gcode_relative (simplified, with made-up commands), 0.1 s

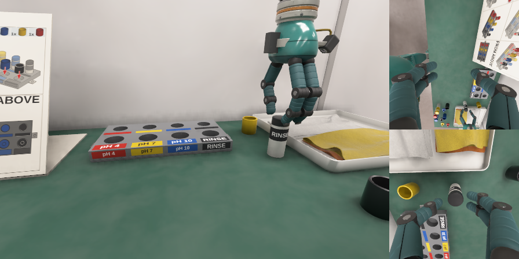R 494 -250 911, 0 -1 -100, -100 0 0, 45, tips 0 -31 145, 12 32 146, -12 31 146. L 369 249 1152, 0 1 -100, 100 -1 0, 64, tips 0 41 145, 12 -40 147, -12 -40 147. Base. Head -12 20. Camera 193 -19 999, 92 -20 -34, -21 -98 0

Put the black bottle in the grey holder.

T1 G91 G1 X0.1 Y-0.1 Z-6.5 A0.0 B0.0 C0.0 S40.7
T1 M100 (index) 0.0 -1.4 -0.6
T1 M100 (middle) 0.0 -1.4 -0.6
T2 G91 G1 X0.0 Y0.0 Z0.0 A0.0 B0.0 C0.0 S64.9
